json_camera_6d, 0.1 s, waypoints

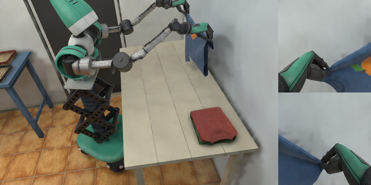R 388 -309 1135, 65 55 52, 75 -55 -37, 0, tips 14 37 125, 20 51 126, 5 51 126, -12 47 122, -28 49 109. L 349 -583 1464, 65 54 53, -75 55 36, 0, tips 14 -37 125, 22 -52 126, 2 -51 127, -12 -47 122, -28 -49 109. Base. Camera 1751, -11 -76 -65
{"right": {"position": [0.388, -0.309, 1.135], "rotation": [-0.087, -0.634, 0.768, 0.751, -0.548, -0.367], "gripper": 0.000, "thumb": [0.014, 0.037, 0.125], "index": [0.020, 0.051, 0.126], "middle": [0.005, 0.051, 0.126], "ring": [-0.012, 0.047, 0.122], "little": [-0.028, 0.049, 0.109]}, "left": {"position": [0.349, -0.583, 1.464], "rotation": [0.099, 0.637, -0.765, -0.752, 0.551, 0.361], "gripper": 0.000, "thumb": [0.014, -0.037, 0.125], "index": [0.022, -0.052, 0.126], "middle": [0.002, -0.051, 0.127], "ring": [-0.012, -0.047, 0.122], "little": [-0.028, -0.049, 0.109]}, "base": [0.000, 0.000, 0.000]}

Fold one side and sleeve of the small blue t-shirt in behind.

{"right": {"position": [0.389, -0.308, 1.135], "rotation": [-0.088, -0.639, 0.764, 0.761, -0.538, -0.363], "gripper": 0.000, "thumb": [0.019, 0.070, 0.109], "index": [0.019, 0.032, 0.117], "middle": [0.005, 0.042, 0.121], "ring": [-0.012, 0.047, 0.122], "little": [-0.027, 0.049, 0.109]}, "left": {"position": [0.349, -0.582, 1.465], "rotation": [0.091, 0.641, -0.762, -0.757, 0.542, 0.365], "gripper": 0.000, "thumb": [0.019, -0.071, 0.108], "index": [0.020, -0.036, 0.119], "middle": [0.005, -0.040, 0.121], "ring": [-0.012, -0.048, 0.122], "little": [-0.028, -0.049, 0.109]}, "base": [0.000, 0.000, 0.000]}
